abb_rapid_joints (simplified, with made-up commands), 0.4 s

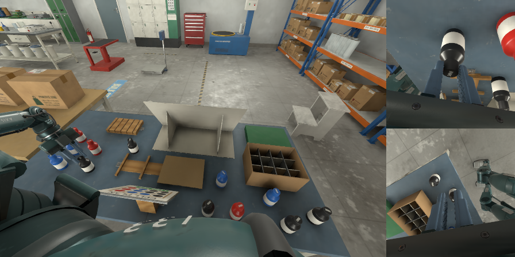R joints 115 82 -95 124 -76 104 -47, 331 -350 321, 0 0 -100, -100 0 0, 13. L joints 102 96 -132 66 -56 78 -131, 249 609 88, -1 -43 -90, 100 -2 -1, 23. Torso joints 453. Base. Head 23 43. Camera 106 32 587, 68 28 -68, 39 -92 0
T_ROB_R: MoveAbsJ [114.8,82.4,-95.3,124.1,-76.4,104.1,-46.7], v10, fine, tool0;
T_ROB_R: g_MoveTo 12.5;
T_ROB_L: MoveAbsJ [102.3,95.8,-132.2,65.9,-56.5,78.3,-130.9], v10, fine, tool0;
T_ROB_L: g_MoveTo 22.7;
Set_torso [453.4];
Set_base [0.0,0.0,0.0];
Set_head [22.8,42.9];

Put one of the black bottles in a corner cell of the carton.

T_ROB_L: MoveAbsJ [103.7,100.5,-120.3,70.0,-65.0,87.9,-125.0], v150, fine, tool0;
T_ROB_L: g_MoveTo 17.1;
Set_base [0.0,0.2,0.0];
